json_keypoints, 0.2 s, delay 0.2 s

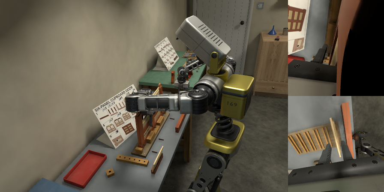R 416 -366 121, 0 -3 -100, -98 -21 0, 29. L 432 118 141, -3 17 -98, -98 -20 0, 50. Base. Camera -253 991 947, 54 -69 -48, -81 -57 -9
{"right": {"points": [415.6, -363.1, 240.7, 440.0, -361.3, 120.6, 392.1, -371.6, 120.8]}, "left": {"points": [436.6, 98.0, 258.8, 398.0, 111.3, 140.6, 466.8, 125.5, 140.6]}, "base": [0.0, 0.0, 0.000]}

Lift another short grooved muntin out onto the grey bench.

{"right": {"points": [415.5, -363.1, 240.5, 439.8, -361.2, 120.5, 392.0, -371.6, 120.6]}, "left": {"points": [436.7, 97.9, 259.1, 417.6, 115.4, 140.9, 447.3, 121.5, 140.9]}, "base": [-0.1, 0.0, 0.000]}
